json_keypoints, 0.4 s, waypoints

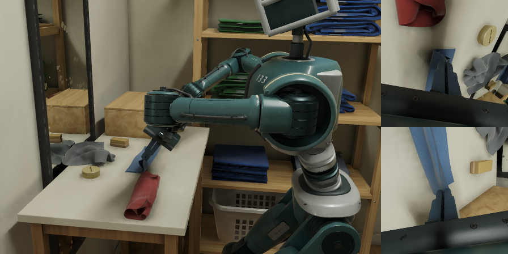R 463 -296 58, 57 -1 -82, 82 -3 57, 2. L 470 -75 58, 56 -1 -83, 83 -4 56, 2. Base. Camera 191 1116 542, 11 -95 -30, -99 -12 2
{"right": {"points": [394.5, -294.2, 156.9, 453.8, -295.3, 52.1, 472.2, -295.9, 64.9]}, "left": {"points": [402.7, -73.5, 157.4, 479.3, -75.1, 64.3, 460.8, -74.3, 51.8]}, "base": [0.0, 0.0, 0.000]}

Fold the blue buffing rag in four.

{"right": {"points": [343.1, -293.4, 123.6, 420.6, -294.5, 31.4, 434.8, -295.1, 45.5]}, "left": {"points": [351.5, -73.2, 119.5, 441.9, -74.2, 40.0, 427.5, -73.5, 26.1]}, "base": [0.6, 0.2, 0.000]}
